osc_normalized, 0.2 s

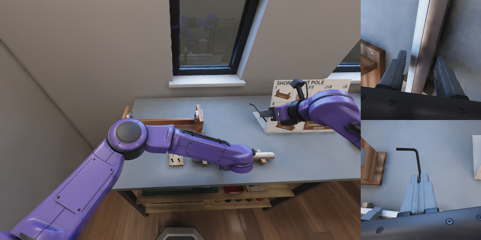R 532 -347 242, 68 18 -71, 26 -97 0, 3. L 443 -182 45, 50 2 -87, -87 -3 -50, 46. Base. Head 0 45. Camera 132 0 605, 71 0 -71, 0 -100 0

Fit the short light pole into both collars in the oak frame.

[0.000, 0.000, 0.000, 0.000, 0.000, 0.000, 1.00, 0.027, 0.003, -0.041, 0.000, 0.000, 0.000, 0.03, 0.000, 0.000, 0.000, 0.000, 0.000]
